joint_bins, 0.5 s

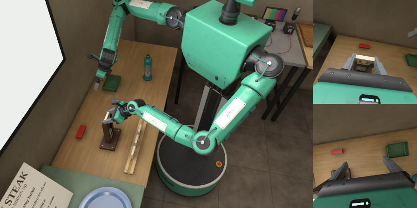R joints 26 80 -49 122 -131 79 99, 449 -484 254, 20 -28 -94, -81 -59 1, 110. L joints 55 1 -88 83 24 -44 -138, 562 -261 226, 45 -64 -63, -82 -58 0, 55. Torso joints 839. Base. Camera 953 454 1281, -47 -44 -77, -72 69 5

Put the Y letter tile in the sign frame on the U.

128 128 128 128 128 128 128 255 128 131 128 134 127 126 129 153 128 128 128 128
